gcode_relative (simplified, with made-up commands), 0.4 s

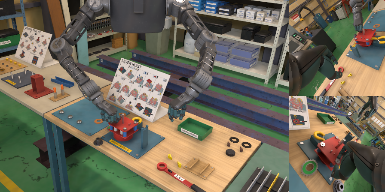R 498 -159 83, 0 -1 -100, 40 92 -1, 12, tips 17 28 106, 17 67 108, 7 43 74, -10 40 66. L 667 165 215, -1 0 -100, -32 95 1, 17, tips 15 -25 125, 15 -70 125, 6 -43 74, -10 -40 66. Base. Camera 1833 -68 947, -88 6 -46, 6 100 2

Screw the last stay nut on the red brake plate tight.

T1 G91 G1 X0.8 Y1.0 Z1.0 A0.2 B-0.3 C13.1 S6.8
T1 M100 (thumb) 0.1 5.1 0.0
T1 M100 (index) 0.7 -0.8 0.0
